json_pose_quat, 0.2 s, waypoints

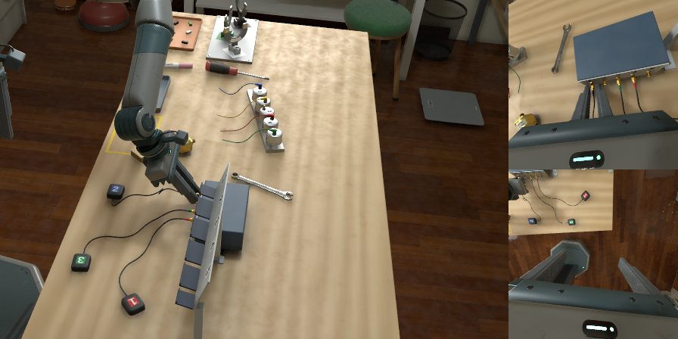R 446 -274 390, 0 0 -100, 0 -100 0, 128. L 682 144 32, 46 25 -85, 19 -97 -18, 14. Camera 1086 -1056 1136, -17 76 -63, 96 27 8
{"right": {"position": [0.446, -0.274, 0.390], "rotation": [0.000, 1.000, 0.000, -0.001], "gripper": 0.128}, "left": {"position": [0.682, 0.144, 0.032], "rotation": [0.112, -0.960, -0.069, -0.247], "gripper": 0.014}}

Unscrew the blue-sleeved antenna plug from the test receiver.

{"right": {"position": [0.445, -0.274, 0.390], "rotation": [-0.001, 1.000, -0.001, -0.001]}, "left": {"position": [0.681, 0.143, 0.035], "rotation": [0.268, -0.937, -0.027, -0.223]}}
